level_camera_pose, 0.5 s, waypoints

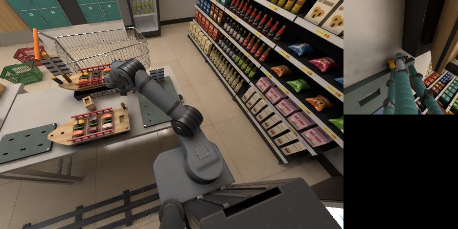R -308 702 675, 2 81 59, -86 -29 43, 35. Base. Camera 727, 0 85 53, 100 0 0
R423675419502581559414471543035 B500500500

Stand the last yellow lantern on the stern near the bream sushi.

R422678419
